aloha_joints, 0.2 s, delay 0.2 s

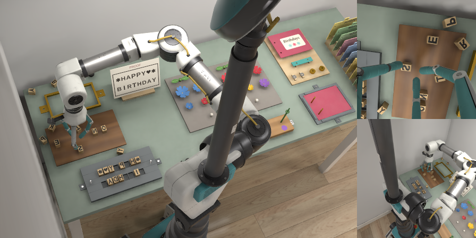R joints 104 2 -102 80 -77 78 -67, 478 177 67, -2 4 -100, 80 -60 -4, 30, tips 0 -38 200, 11 7 200, -12 6 199. Torso joints 288. Base. Camera -262 500 1572, 34 -39 -86, -61 -79 11
[1.823, 0.031, -1.784, 1.396, -1.350, 1.365, -1.169, 0.17, 0.000, -0.038, 0.200, 0.011, 0.007, 0.200, -0.012, 0.006, 0.199, 0.288, 0.000, 0.000, 0.000]

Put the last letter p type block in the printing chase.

[1.835, 0.019, -1.824, 1.343, -1.284, 1.292, -0.487, 0.17, 0.000, -0.038, 0.200, 0.012, 0.007, 0.200, -0.011, 0.006, 0.199, 0.289, 0.000, 0.000, 0.000]
